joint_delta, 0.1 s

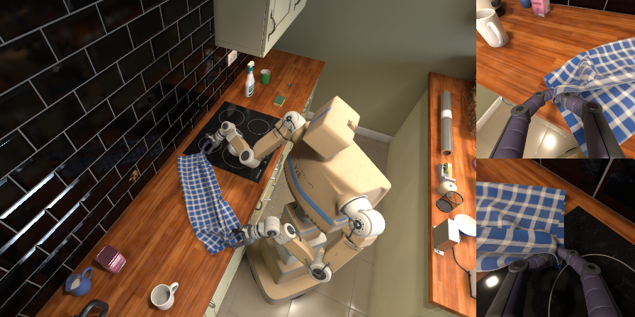R joints 47 -3 90 93 -13 -90 14, 438 -560 931, 72 0 -69, 0 -100 0, 0, tips 0 -4 146, 0 7 148. L joints 23 11 -54 111 27 -73 104, 476 58 994, 75 -25 -62, -31 -95 0, 0, tips 0 4 146, 0 -7 147. Torso joints 590. Camera 625 515 2165, -24 -60 -77, -94 34 3

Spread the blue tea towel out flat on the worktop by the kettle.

R498501499497501503501500t500524485i500462473 L501500500501501498500500t500475485i500539473
